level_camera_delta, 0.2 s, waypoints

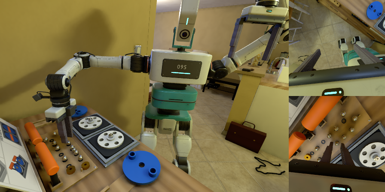R -318 421 494, 0 100 0, 8 0 100, 29. L 419 23 561, 0 100 0, -100 0 3, 128. Base. Camera 1272, 3 37 93, 100 -7 0

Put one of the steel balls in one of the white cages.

R501519501 L500500500 B500500500
